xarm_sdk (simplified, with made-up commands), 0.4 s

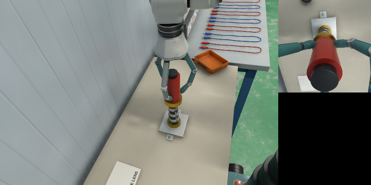R 400 -37 181, 0 0 -100, -78 62 0, 39, tips 0 -26 199, 22 13 199, -22 13 199. Camera 308 371 614, 32 -63 -71, -94 -31 -15
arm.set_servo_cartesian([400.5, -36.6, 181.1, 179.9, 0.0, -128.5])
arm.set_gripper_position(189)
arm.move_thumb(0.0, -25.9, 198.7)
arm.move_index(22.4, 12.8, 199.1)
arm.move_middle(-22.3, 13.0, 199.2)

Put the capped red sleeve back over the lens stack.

arm.set_servo_cartesian([401.2, -36.3, 117.7, 179.9, 0.0, -128.5])
arm.set_gripper_position(117)
arm.move_thumb(0.0, -15.8, 196.3)
arm.move_index(9.2, 4.3, 195.1)
arm.move_middle(-9.8, 5.8, 195.4)
